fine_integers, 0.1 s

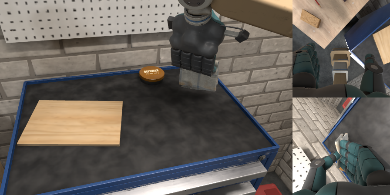R 402 -624 1112, 2 -49 -87, -3 87 -49, 0, tips 0 -15 181, 43 7 184, 14 7 184, -14 7 184, -43 7 184. L 654 -25 1134, 0 0 -100, 0 -100 0, 156, tips 0 97 180, 43 -93 183, 14 -93 183, -14 -93 183, -43 -93 183. Camera 230 3 1456, 38 -70 -61, -87 -50 4
40199,-62420,111198,-555,30283,-7940,0,0,-1540,18079,4273,657,18380,1424,661,18382,-1424,660,18381,-4273,653,18378,65410,-2527,113355,-31395,-59,42,15640,0,9662,18022,4273,-9337,18344,1425,-9337,18344,-1424,-9337,18344,-4273,-9337,18344

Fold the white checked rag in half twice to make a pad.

40130,-62904,111226,-748,30192,-8244,0,0,-381,17611,4273,124,18139,1424,125,18140,-1424,125,18140,-4273,122,18139,65424,-2518,113337,-31389,-56,46,15640,0,9663,18022,4273,-9337,18343,1425,-9337,18343,-1424,-9337,18343,-4273,-9337,18343
